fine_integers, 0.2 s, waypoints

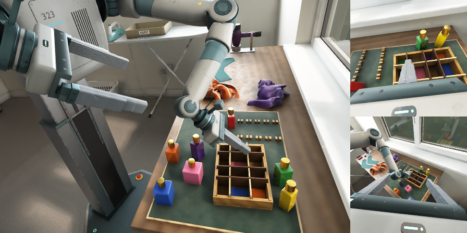R 474 -162 459, 36 71 -60, 74 -61 -28, 128. L 632 121 79, 68 24 -70, 32 -95 0, 0. Camera 775 -442 636, -49 67 -56, 85 50 -15
47399,-16197,45890,-22192,-8664,-8872,12800,63175,12055,7906,-27409,-4535,-11566,0

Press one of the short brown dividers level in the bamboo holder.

47544,-16178,45866,-22193,-8660,-8863,12800,65650,11545,10075,-27906,-3242,-11755,1400
